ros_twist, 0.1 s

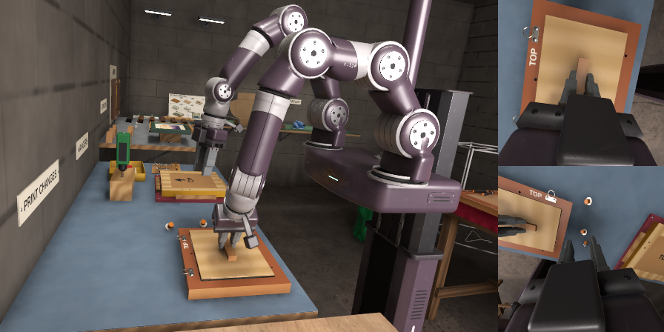R 460 -111 1066, 14 0 -99, 49 -87 7, 31. L 411 63 929, 1 -53 -85, -100 -2 0, 19. Base. Camera 596 851 1310, -26 -94 -22, -96 25 10

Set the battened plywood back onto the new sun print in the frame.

right_twist: {linear: {x: 0.000, y: 0.000, z: 0.000}, angular: {x: 0.00, y: 0.00, z: 0.00}}
right_gripper: {position: 0.031}
left_twist: {linear: {x: 0.003, y: 0.001, z: -0.027}, angular: {x: 0.00, y: 0.00, z: 0.00}}
left_gripper: {position: 0.000}
cmd_vel: {linear: {x: 0.000, y: 0.000}, angular: {z: 0.00}}
